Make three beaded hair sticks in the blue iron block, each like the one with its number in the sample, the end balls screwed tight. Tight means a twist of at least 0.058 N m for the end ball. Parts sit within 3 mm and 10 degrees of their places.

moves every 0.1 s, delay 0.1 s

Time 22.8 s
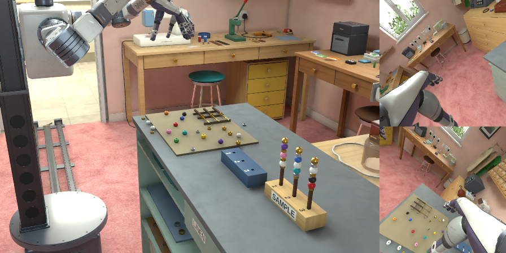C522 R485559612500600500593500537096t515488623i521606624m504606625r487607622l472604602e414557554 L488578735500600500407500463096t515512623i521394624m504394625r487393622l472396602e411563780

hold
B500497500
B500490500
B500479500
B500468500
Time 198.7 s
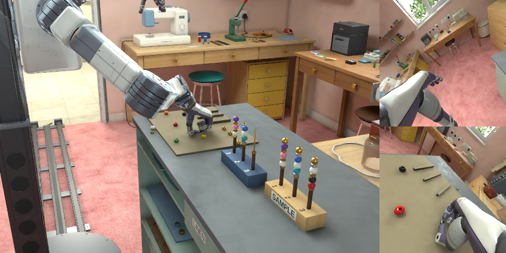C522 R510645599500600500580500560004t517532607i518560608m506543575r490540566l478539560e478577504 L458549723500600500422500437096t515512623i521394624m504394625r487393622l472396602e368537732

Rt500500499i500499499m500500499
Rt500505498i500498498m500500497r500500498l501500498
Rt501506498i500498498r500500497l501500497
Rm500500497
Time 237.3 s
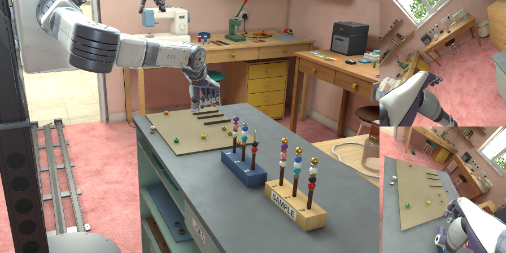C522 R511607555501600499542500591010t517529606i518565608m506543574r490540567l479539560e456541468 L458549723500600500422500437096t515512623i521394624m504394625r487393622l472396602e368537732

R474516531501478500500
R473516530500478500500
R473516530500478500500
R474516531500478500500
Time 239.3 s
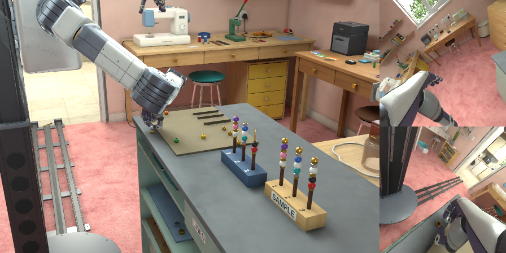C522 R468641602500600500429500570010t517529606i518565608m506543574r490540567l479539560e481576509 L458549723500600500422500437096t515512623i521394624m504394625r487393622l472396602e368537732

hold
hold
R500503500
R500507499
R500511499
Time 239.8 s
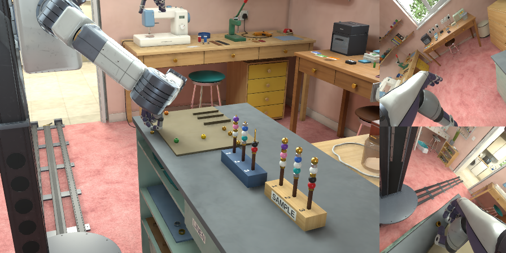C522 R468642602500600500429500570010t517529606i518565608m506543574r490540567l479539560e481576509 L458549723500600500422500437096t515512623i521394624m504394625r487393622l472396602e368537732

R500511500
R500511500
R499509500
R499506500
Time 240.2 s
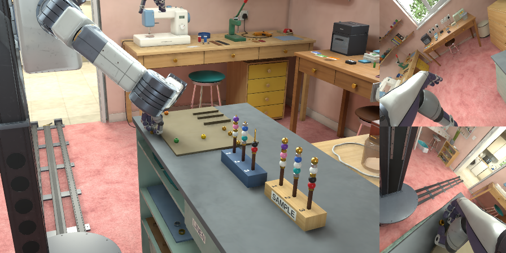C522 R468646602500600500429500570010t517529606i518565608m506543574r490540567l479539560e481578509 L458549723500600500422500437096t515512623i521394624m504394625r487393622l472396602e368537732

R500503500
hold
Rt500505500i501495500
hold
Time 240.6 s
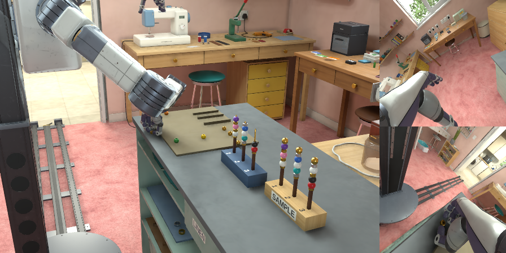C522 R468646602501600500429501570010t518529606i518565608m506543574r490540567l479539560e480579509 L458549723500600500422500437096t515512623i521394624m504394625r487393622l472396602e368537732

Ri500495500
Ri500495500
Rt499501500i500495500
Rt499498500i500499500
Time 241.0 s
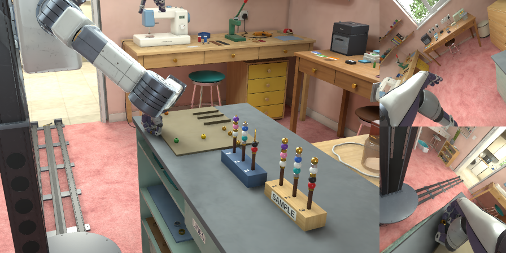C522 R468647602501600500429500570002t518533606i518559608m506543574r490540567l479539560e480579509 L458549723500600500422500437096t515512623i521394624m504394625r487393622l472396602e368537732

Rt500500499i500499499m500500499r500500498l500500499
Rt500502498i500498498m500500497r500500497l501500497
Rt500502499
Rt500503499i500497499m500500497r500500497l501500497
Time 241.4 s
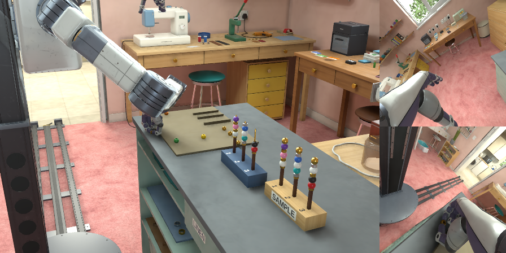C522 R468647602501600500429500570002t518533605i518558607m506543573r490540564l479539558e480579509 L458549723500600500422500437096t515512623i521394624m504394625r487393622l472396602e368537732

Rt500502500m500500497r500500497l500500497
Rm500500497r500500497
Rt500503499i501496499m500500497r500500497l500500498
Rm500500497r500501498l500501498
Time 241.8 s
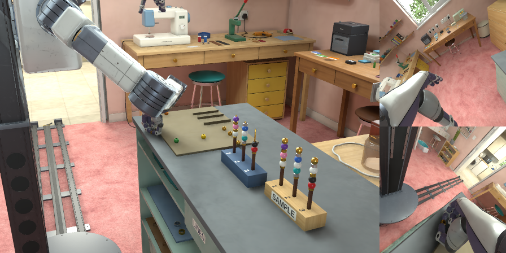C522 R468647602500600500429500570002t518534606i518558607m506543569r490540561l479539555e480579509 L458549723500600500422500437096t515512623i521394624m504394625r487393622l472396602e368537732

R500498500m500500497r500501498
R500494500
R500485500m500501498r499501499l500501499
R501474499500501500500t500501499i500498499m500501500l500501500
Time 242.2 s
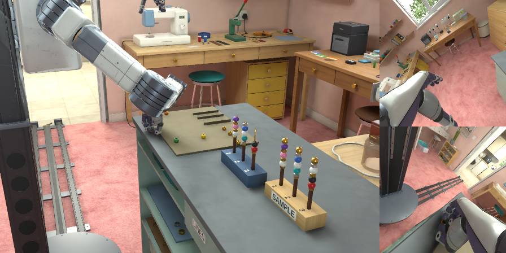C522 R468645602500600500429500570001t518534606i519558608m506543566r490541559l479540553e480578509 L458549723500600500422500437096t515512623i521394624m504394625r487393622l472396602e368537732

R505468494500504500500m500500501r500501501l500500501
R513468486500511500500m500500502e500478477
R520474477500516500500t500501500m500500502
R524478472500520500500
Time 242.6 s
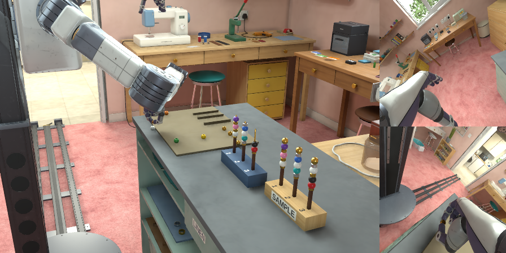C522 R471634599501600500435501576002t518534606i518558608m506544567r490542559l478540554e481573505 L458549723500600500422500437096t515512623i521394624m504394625r487393622l472396602e368537732

R525481470500521501500
R526482469500522501500
R526482470500522500500
R526482470500522500500
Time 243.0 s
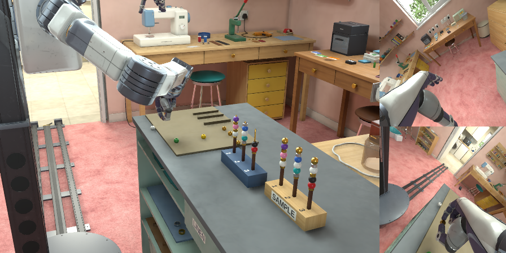C522 R480627589500600500455500590002t518534606i519558608m506544567r490542560l478540554e476564491 L458549723500600500422500437096t515512623i521394624m504394625r487393622l472396602e368537732

R526482470500522500500
R527482469500522500500
R527482469500522500500
R527481470500522500500
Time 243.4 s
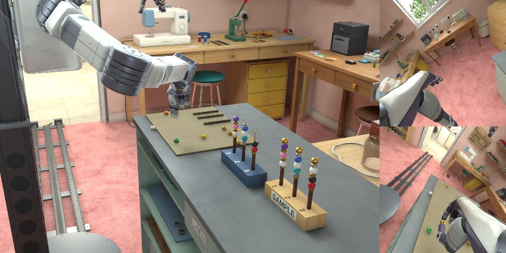C522 R491620577500600500487500599002t518534606i519558608m506544567r490542560l478540554e469555480 L458549723500600500422500437096t515512623i521394624m504394625r487393622l472396602e368537732

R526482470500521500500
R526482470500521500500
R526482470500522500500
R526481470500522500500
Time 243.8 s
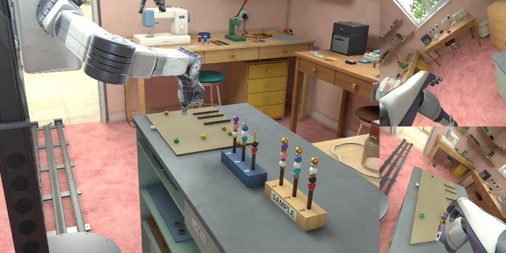C522 R500614567500600500511500599002t518534606i519558608m506544567r490542560l478540554e462547473 L458549723500600500422500437096t515512623i521394624m504394625r487393622l472396602e368537732

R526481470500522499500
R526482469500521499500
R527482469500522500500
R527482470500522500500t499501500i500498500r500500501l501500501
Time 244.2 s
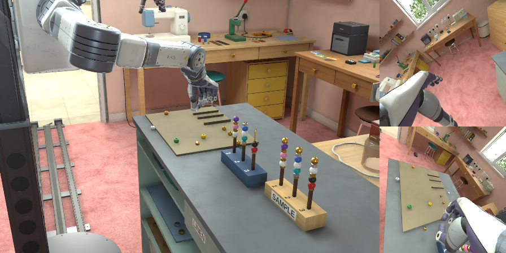C522 R511606554501600500542499591000t518535606i519556607m506544567r490542560l478540554e456540468 L458549723500600500422500437096t515512623i521394624m504394625r487393622l472396602e368537732

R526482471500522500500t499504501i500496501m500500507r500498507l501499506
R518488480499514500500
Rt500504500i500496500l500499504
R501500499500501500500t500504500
